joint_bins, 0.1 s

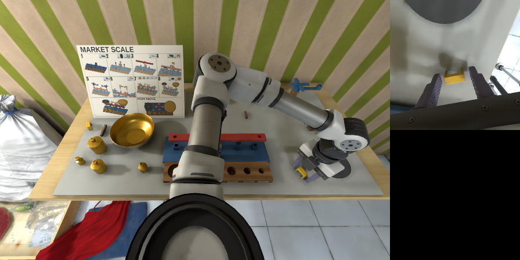R joints 2 102 101 114 84 75 -49, 487 -381 34, 0 0 -100, -90 -43 0, 52. Torso joints 651. Base. Head 0 52. Camera 245 0 585, 61 0 -79, 0 -100 0

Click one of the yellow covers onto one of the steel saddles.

128 128 128 128 128 128 128 27 128 128 128 128 128 128
